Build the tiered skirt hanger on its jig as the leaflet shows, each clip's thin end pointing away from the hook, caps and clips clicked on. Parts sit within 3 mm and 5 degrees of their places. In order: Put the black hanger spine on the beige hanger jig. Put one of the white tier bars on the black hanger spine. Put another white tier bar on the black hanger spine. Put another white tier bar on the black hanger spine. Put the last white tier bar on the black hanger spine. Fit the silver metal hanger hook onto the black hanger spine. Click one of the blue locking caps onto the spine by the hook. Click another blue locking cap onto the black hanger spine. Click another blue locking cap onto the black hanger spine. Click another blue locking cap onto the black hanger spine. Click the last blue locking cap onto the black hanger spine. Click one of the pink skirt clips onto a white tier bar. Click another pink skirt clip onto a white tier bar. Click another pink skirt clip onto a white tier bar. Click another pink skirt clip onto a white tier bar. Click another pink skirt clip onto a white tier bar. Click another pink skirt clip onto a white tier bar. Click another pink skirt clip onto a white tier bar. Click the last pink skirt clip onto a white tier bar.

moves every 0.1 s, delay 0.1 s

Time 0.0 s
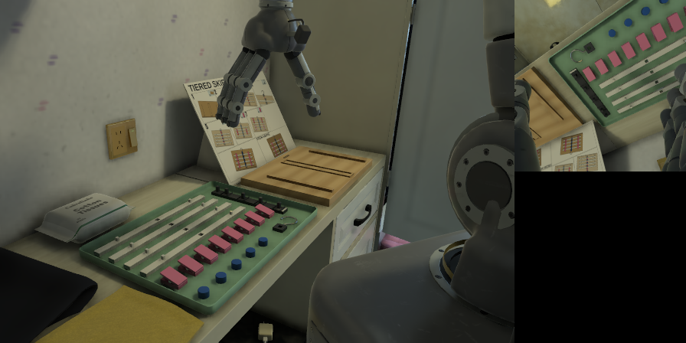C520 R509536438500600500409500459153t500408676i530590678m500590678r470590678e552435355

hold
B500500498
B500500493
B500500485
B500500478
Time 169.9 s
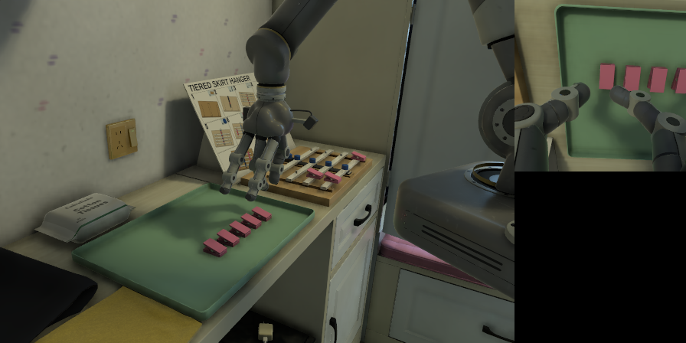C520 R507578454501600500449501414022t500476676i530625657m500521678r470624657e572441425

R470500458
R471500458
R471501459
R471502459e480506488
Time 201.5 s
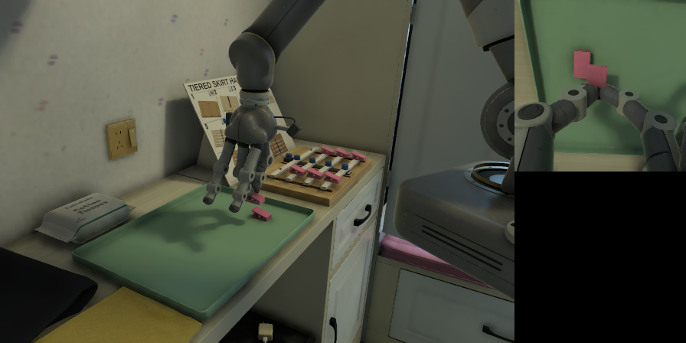C520 R501577455499600501450500414001t500485676i530609670m500509678r470611668e570442425

R514495549t500507497i500501499m500489495
R515499549i500501499m500488495r500499501
R516500548t500508497i500498501e500507517
R515500548i500495503
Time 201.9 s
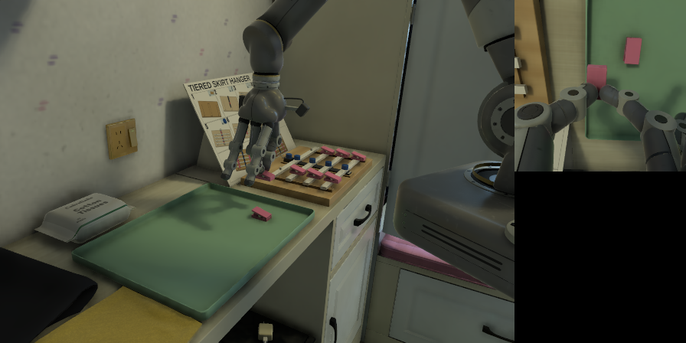C520 R507574476499600500449499414001t500485676i530608670m500509678r470606672e571444433

R515500548r500501499
R516501549i500495503
R516502548
R514504546t500507497i500497501m500490495r500497502
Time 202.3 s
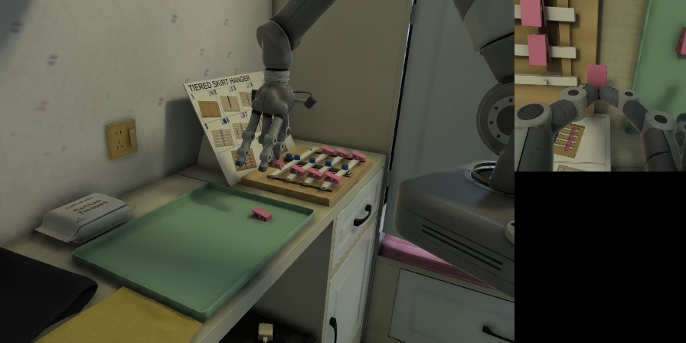C520 R514575498499600500449499414001t500485676i530603673m500509678r470607670e572449443

R511508538t500506498i500498501m500491496r500496503
R509511527t500503499m500495498r500498501
R505511514t500504498i500500499m500493497r500503498
R502510505i500501499m500495498r500506496
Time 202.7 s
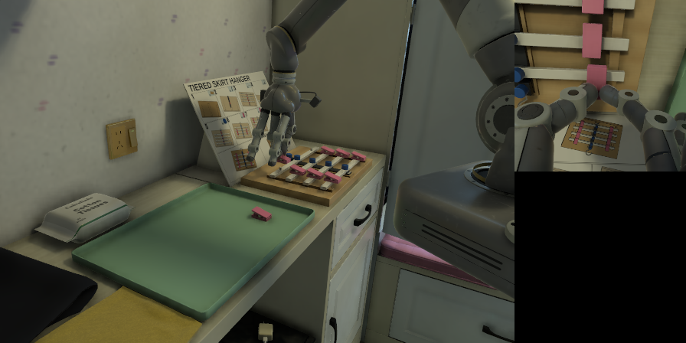C520 R519578512499600499449499414001t500485676i530601674m500509678r470606672e572454450

R500506500i500503498r500510493
Ri500505497r500509494
hold
R500500500
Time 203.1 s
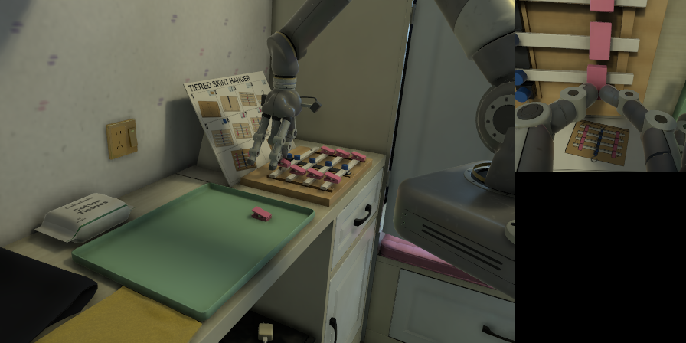C520 R519581513499600500449500414001t500485676i530603672m500509678r470609669e572455451

Rt500503499i500502499r500503497
R499502499500501499500
R499503498
R499502499499501499500
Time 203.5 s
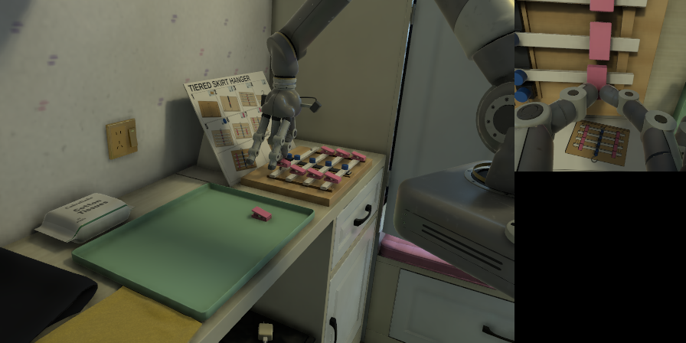C520 R519581513500600500449500414001t500485676i530606670m500509678r470610669e571455451

R500502500
R500502500
R499503500
R499503500
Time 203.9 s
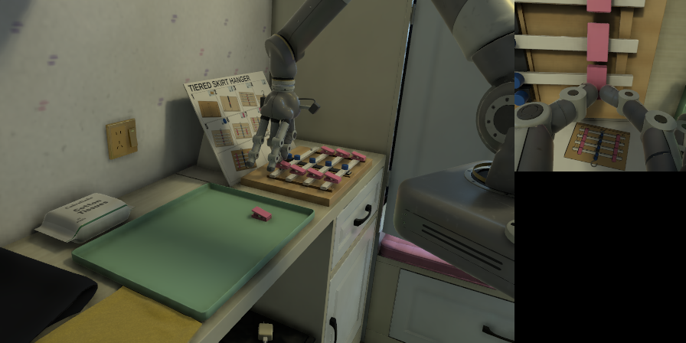C520 R519582513501600499448500415001t500485676i530607670m500509678r470609670e570456452

R499504501m500494497
hold
hold
Ri500501500m500495498
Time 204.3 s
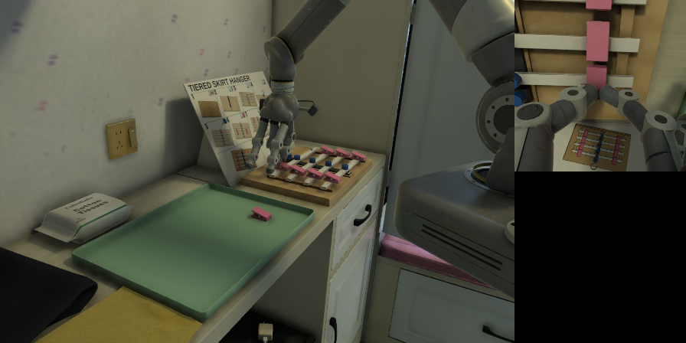C520 R518583513501600499448500415001t500485676i530607670m500509678r470609670e570457453

hold
R500501500
R500503500
R500506499i500501499
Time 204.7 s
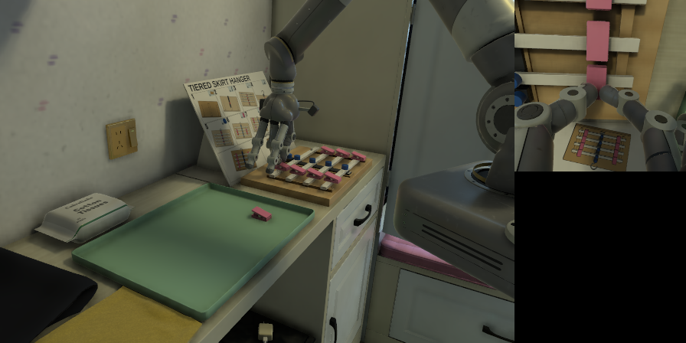C520 R518584513501600499448500415001t500485676i530608670m500509678r470609670e570457453

R500507500
R500510500t500505498i500500499m500493497r500505496
Rt500506498i500496502m500492497r500503498
Rt500506498i500493504m500490496r500502499
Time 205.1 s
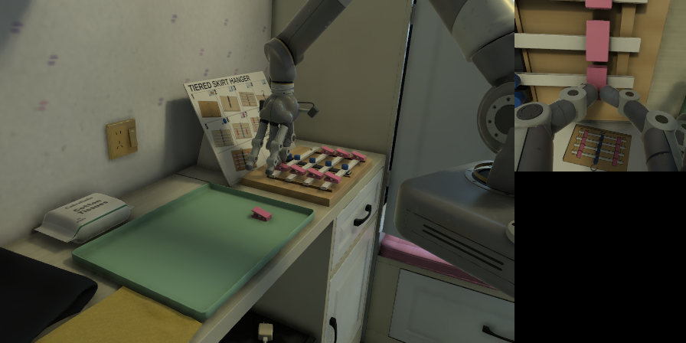C520 R518584513501600500448500415001t500485676i530607670m500510678r470608670e570457453

Rt500507498i500492505m500489496r500501499
Rt500508497i500492504m500488495
Rr500499500
R500504499t500504498i500504498m500494497r500504497
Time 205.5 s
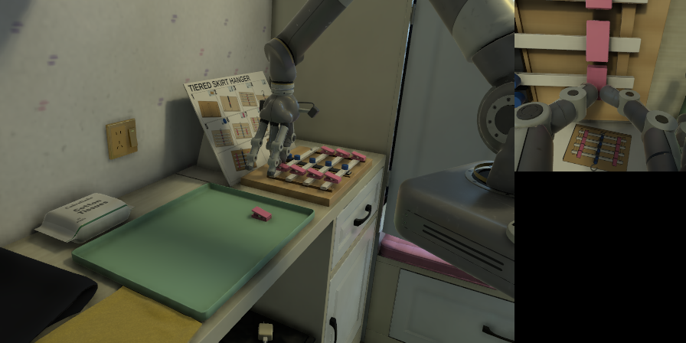C520 R518584513500600500448500415001t500485676i530599674m500510678r470609669e570457453

R500500499t500497499i500517490m500504499r500511492
R500497500t500492500i500521487m500511500r500514489
R500495499t500491501i500518488m500513501r500512490
R499489493i500513490m500510501
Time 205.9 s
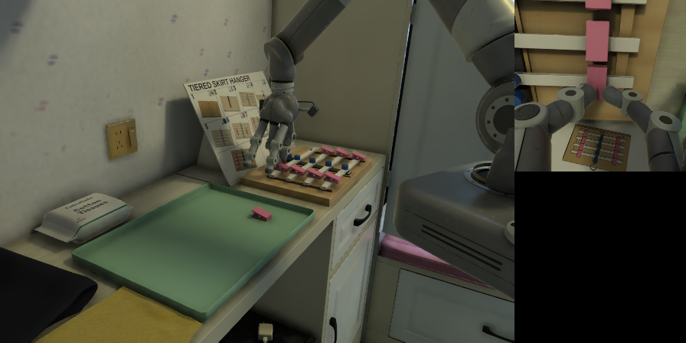C520 R518583513501600499448500415010t500482675i530615665m500515677r470619662e570457453

R496486483m500504501
R492488467i500504496m500501500
R489494454
R488498449
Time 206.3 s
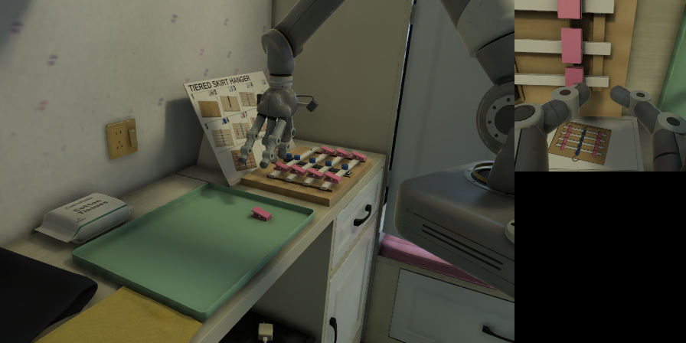C520 R515579499501600499448500415022t500476676i530622659m500522678r470624657e571450444

R487499448
R487500448i500503497
R487500447i500503497
R487501448
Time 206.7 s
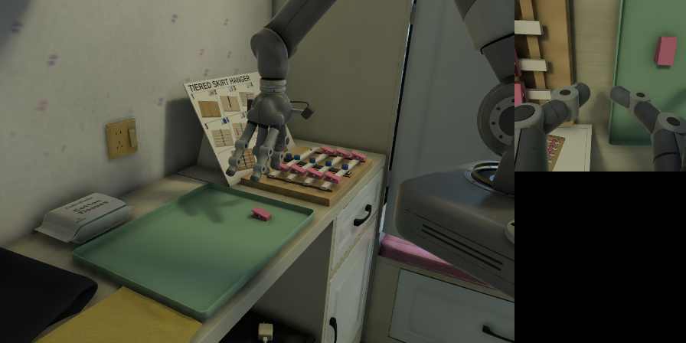C520 R509578476501600500448500415022t500476676i530620661m500522678r470624657e570445433

R488504450i500503497
R490509458i500503497
R492513469i500503497
R496514483i500506494
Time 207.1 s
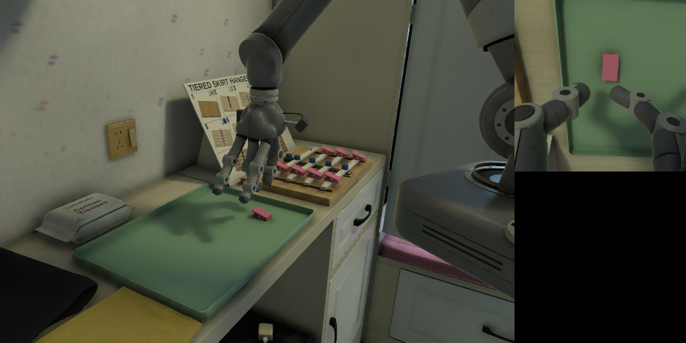C520 R505581458501600500448500415022t500476676i530618663m500522678r470624657e568443428

R499512494
R500507500500500501500
hold
hold
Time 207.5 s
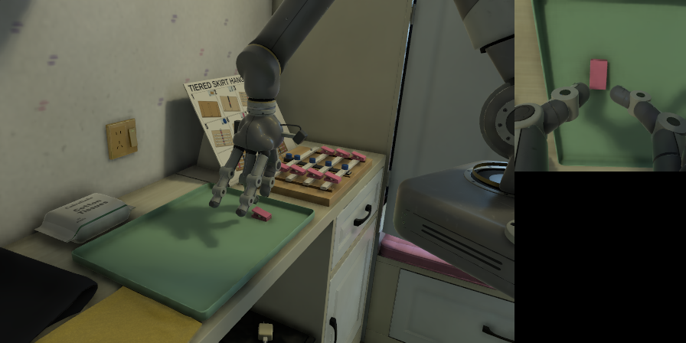C520 R504586455500600500448500415022t500476676i530619662m500522678r470624657e566444428

hold
hold
R500510500500499500500t500506500m500495500
R500519499
R500518500m500495500
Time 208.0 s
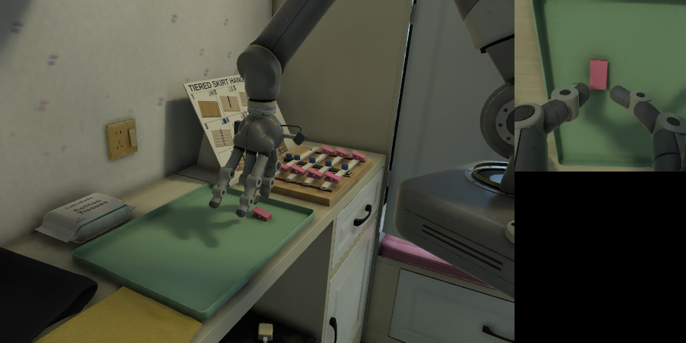C520 R504588455500600500449500414019t500478676i530619662m500520678r470624657e563446430

R500511500501500500500t500506500m500495500
Rt500506500m500495500
R500501499t500506500m500495500
Rt500506500m500495500
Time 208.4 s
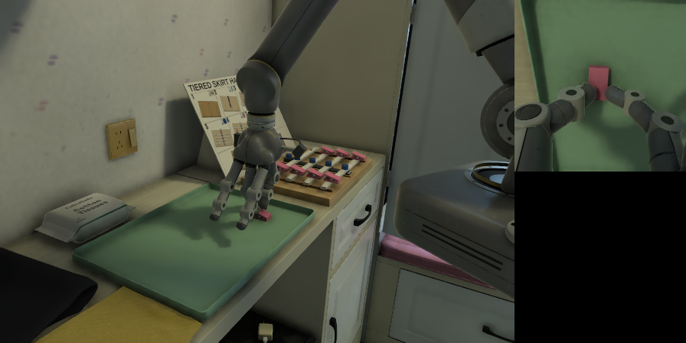C520 R504593455501600501449501414006t500485676i530619662m500514678r470624657e562447430

Rt500506500m500495500
Rt500502499m500497499
Rt500503498i500504496m500494497r500497503
R500498500t500506496i500499500m500489494r500493506
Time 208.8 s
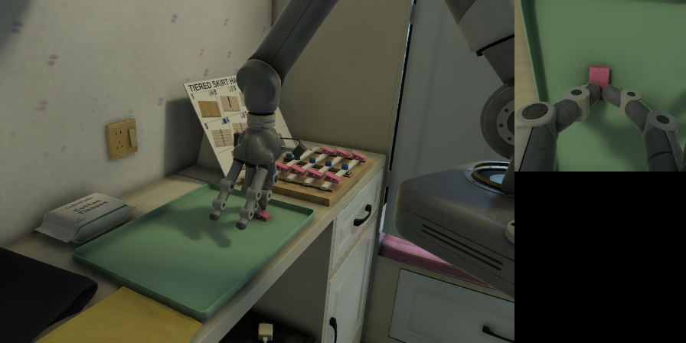C520 R504592455500600501449501414001t500488677i530619662m500512679r470624657e562447430

R500494501i500496503m500490495r500493506
R501485501t500504498i500495504m500494497r500492506
R502476503t500503499i500499500m500495498r500492506
R505468513i500502498r500492506
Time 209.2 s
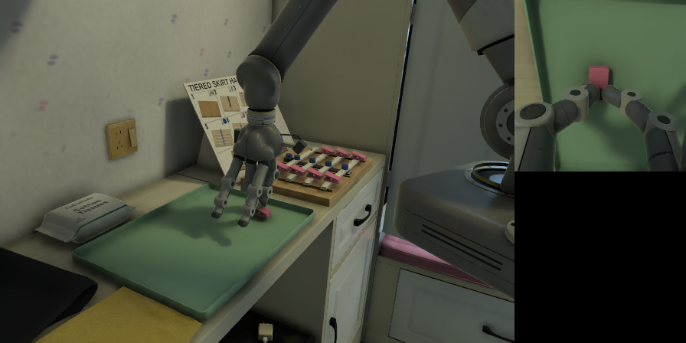C520 R504588456500600501449501414001t500487676i530611668m500512678r470616664e565444428

R510466525r500492505e519490493
R514475536t500505498i500504497m500493497r500494504e515494500
R517486542i500503498m500492497r500494504
R518494546t500506497i500502499m500491496r500492504
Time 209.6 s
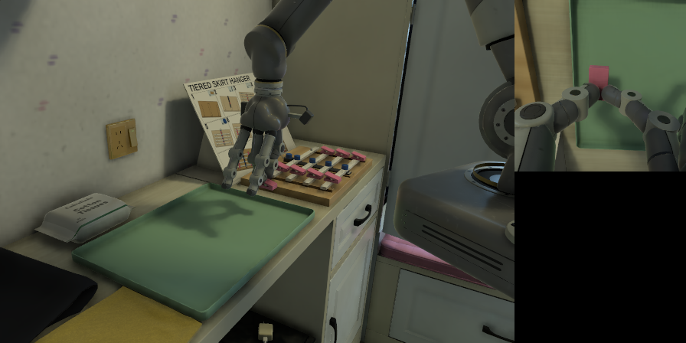C520 R509575468500600501449501414001t500487676i530608670m500512678r470607670e572442428

R519499547t500507497i500501499m500490496r500493504
R519501547500500500500t500508497i500499500m500489495r500494503
R519500547r500494503
R519500547i500496503
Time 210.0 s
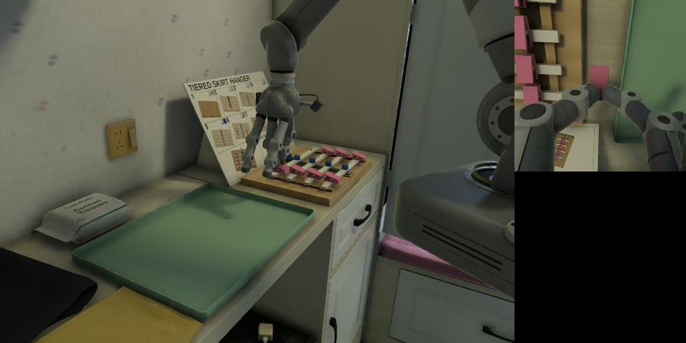C520 R517575489500600500449500414001t500487676i530608670m500512678r470600674e575445437

R519500546i500493504r500496502
R519500546t500506497i500494503m500490496
R519500546i500499500m500491496
R518500546t500503498i500500499m500495498r500502499
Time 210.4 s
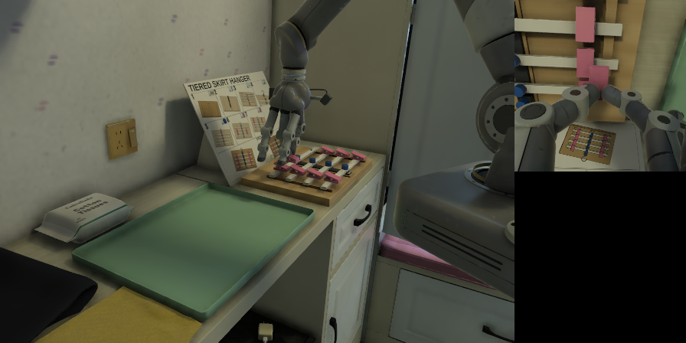C520 R525575507500600500449500414001t500487676i530602674m500512678r470596676e576449445

R518500547r500506497
R519500547t500504499i500500499r500508496
R519500546i500503498r500508496
R519500546m500494498
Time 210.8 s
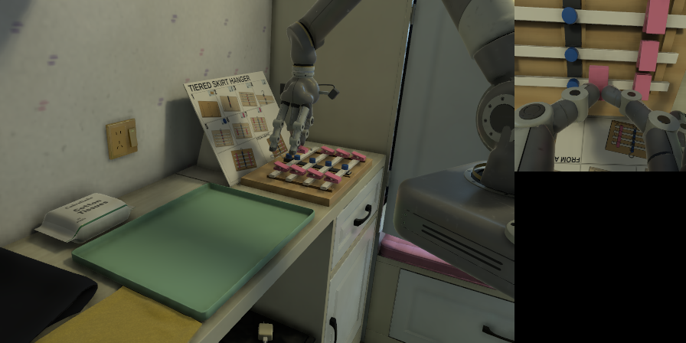C520 R534574531500600500449500414001t500487676i530602672m500512678r470601673e579458458

R519501546r500503498
R518503546t500504498
R518504544m500493497r500500499
R515508535500500500500i500499501m500495497r500498501
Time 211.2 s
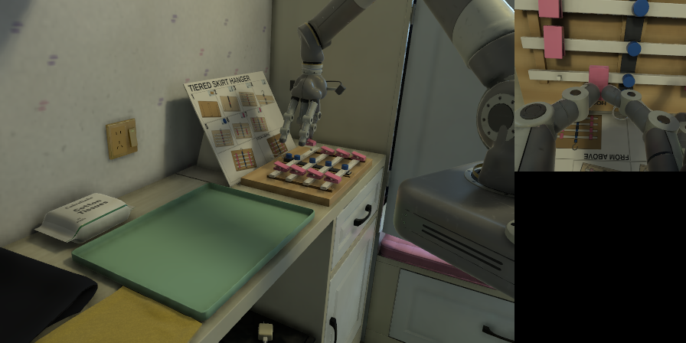C520 R542575549500600500449500414001t500487676i530605671m500512678r470605671e580467467

R509511524i500498501m500493497
R505512513t500505498i500496502m500492497r500497502
R501510504i500495503m500493497r500496502
R500505500t500504498i500497502m500494498r500497501
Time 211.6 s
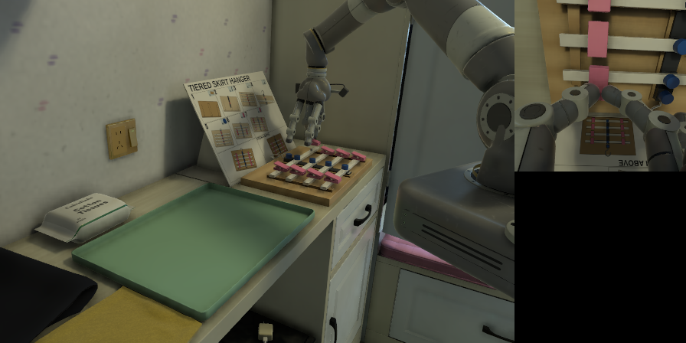C520 R546579561500600499449499414001t500487676i530603672m500512678r470603672e581477475

Ri500502499m500495498r500501499
Ri500504498r500505498
Rt500503499i500505497r500506497
Ri500504498
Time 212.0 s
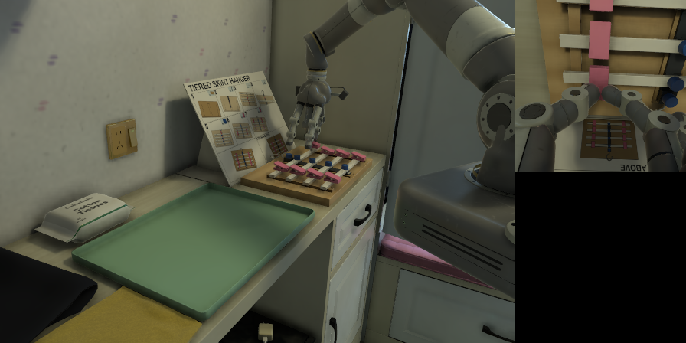C520 R546581561500600499449500414001t500487676i530603672m500512678r470604672e581477475

R499502500
R499504501500499499500
R500505501
R500504500
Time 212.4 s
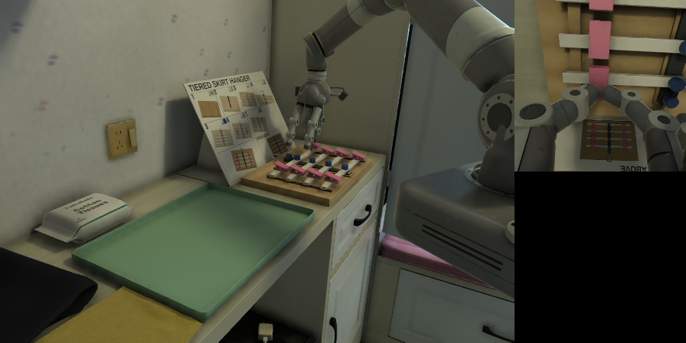C520 R546582561501600499450500413001t500487676i530606671m500512678r470606670e580478476

R501503499i500501499r500501499
R501503499
hold
hold
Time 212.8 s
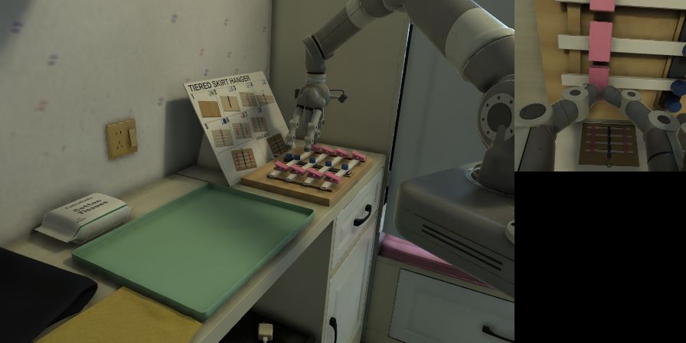C520 R546583561501600500450500414001t500487676i530607670m500512678r470606670e580478476

hold
R500503500
R500506500
R500507500
R500510500500500500500t500504498i500499501m500494497r500499501
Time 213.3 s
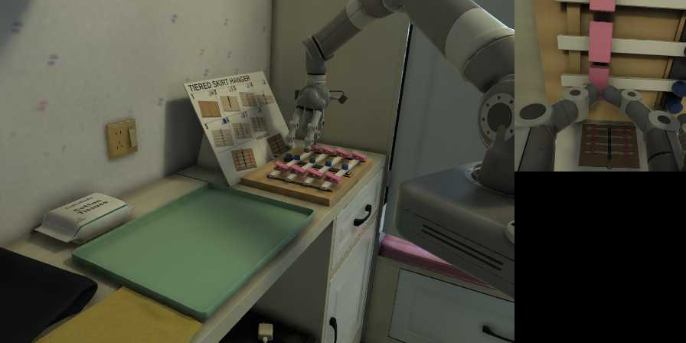C520 R546584561501600500450500414002t500487676i530607670m500512678r470607669e580479476

Rt500505498i500497502m500492497r500497502
Rt500506498i500494504m500491497r500495503
Rt500506498i500492504m500490497r500493504
Rt500507497m500488496r500493504
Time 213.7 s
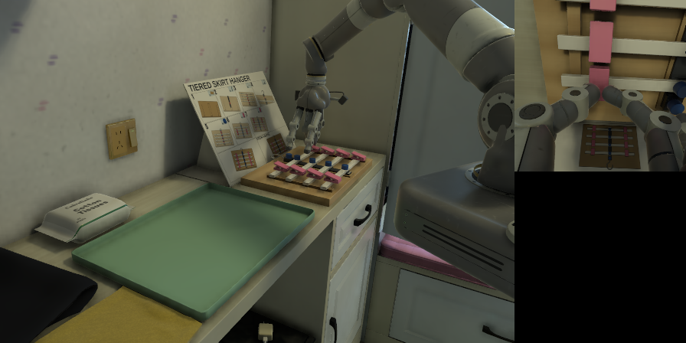C520 R546584561501600501450501414002t500488675i530604672m500512677r470604672e580479476

Rt500506498i500496502m500489496r500494503
R500504500t500487506i500505497m500508504r500503498
R500499500t500450509i500515491m500546508r500516490
R500497500t500425503i500516490m500569504r500522486
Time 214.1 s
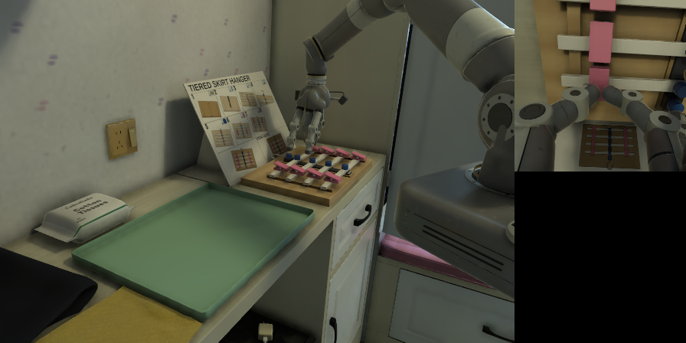C520 R546584561501600500450501414002t500488676i530599674m500512678r470598674e580479476

R501496500t500426497i500516489m500567496r500521486
R501487499t500455491i500512491m500542492r500513490
R502476496t500476492i500509493
R505471490t500489496i500506495
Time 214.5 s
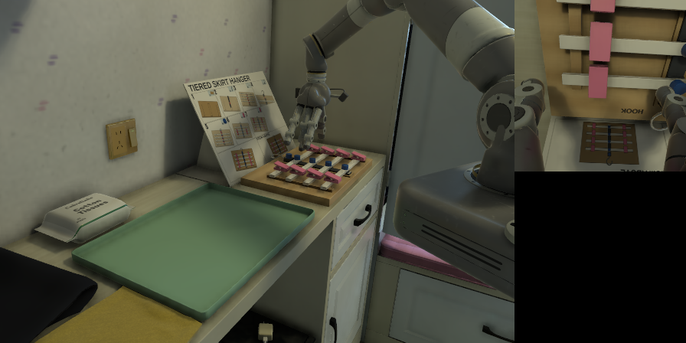C520 R547580560501600500450500414150t500413678i530619661m500586680r470623658e581475474

R509469486i500504497e504474482
R513467480t500500499r500503497
R516467474r500503497
R521468468t500501500r500503497
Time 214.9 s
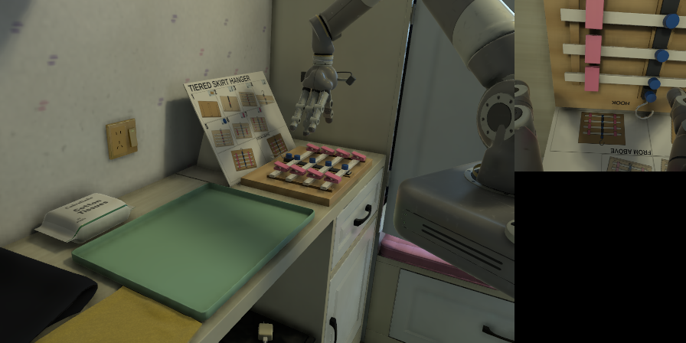C520 R551565553501600500450501414153t500407676i530625657m500590678r470619662e585461464

R523469465r500506495
R524472464
R523475464
R521479467
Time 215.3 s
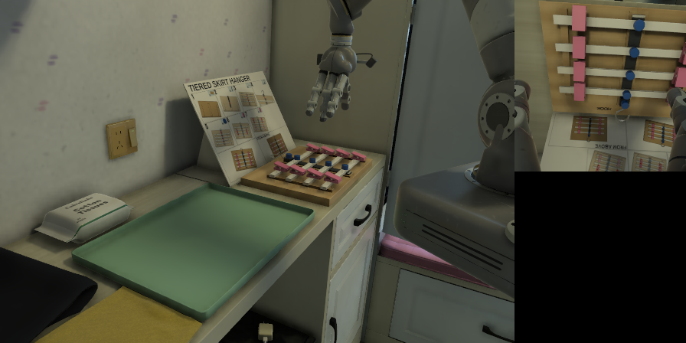C520 R560554539501600501450501414153t500407676i530625657m500590678r470621660e590450452

R518484473
R511491485
hold
R500501500
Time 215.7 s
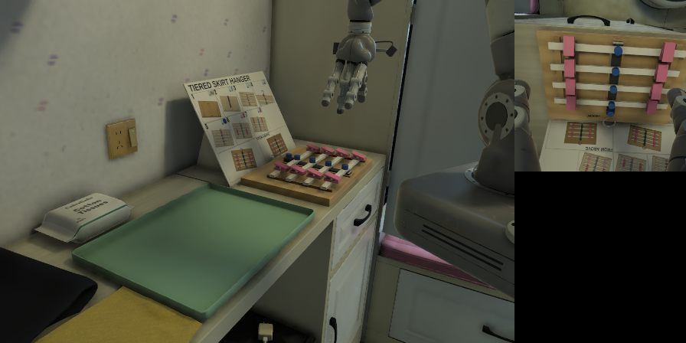C520 R568546528501600501450501414153t500407676i530625657m500590678r470624657e595442440

hold
hold
hold
hold
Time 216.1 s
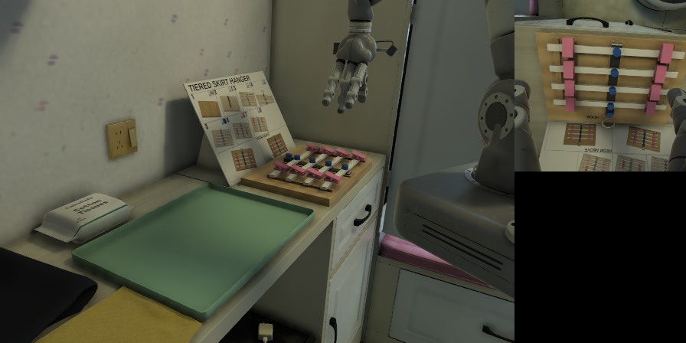C520 R568546528501600500450500414153t500407676i530625657m500590678r470624657e594442440

hold
hold
hold
hold
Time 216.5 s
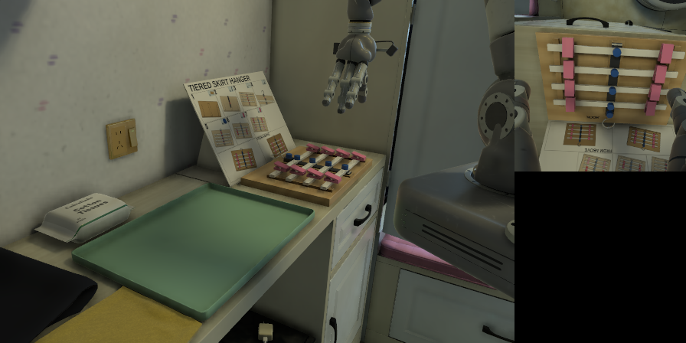C520 R568547528501600500450500414153t500407676i530625657m500590678r470624657e594442440

hold
hold
hold
hold
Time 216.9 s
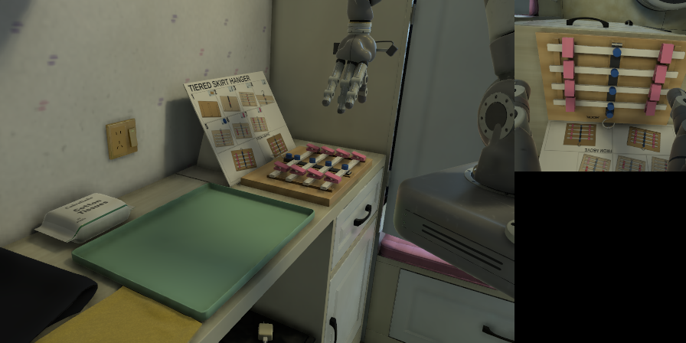C520 R568547528501600500450500414153t500407676i530625657m500590678r470624657e594442440

done
